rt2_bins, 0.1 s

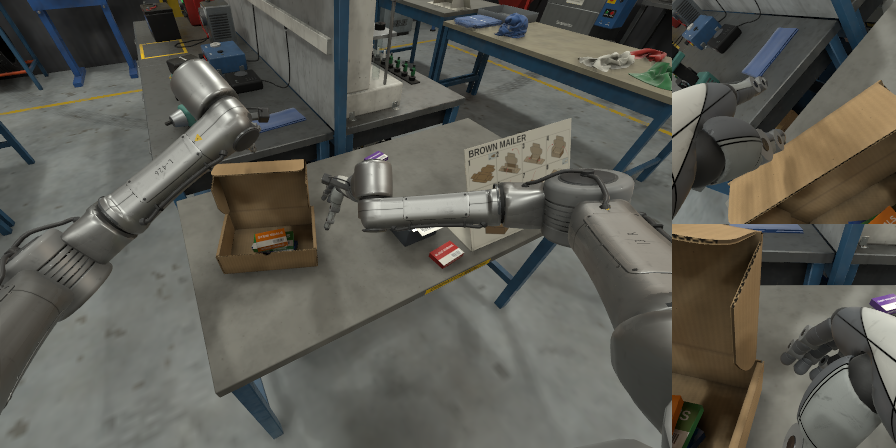R 720 -67 143, 3 44 -90, 99 -16 -4, 94, tips 10 -4 134, 25 106 135, 7 106 135, -12 107 131. L 744 110 299, -1 0 -100, -100 3 1, 59, tips 26 -88 116, 37 -156 103, 7 -170 105, -24 -159 101. Base. Head -8 46. Camera 137 -12 702, 68 -9 -72, -14 -99 0

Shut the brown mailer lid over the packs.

0 128 128 128 128 128 128 23 128 128 128 128 128 128 128 128 128 128 128 128 128 128 128 128 128 128 110 128 128 128 128 128 128 128 128 128 128 128 128 128 128 128 128 128
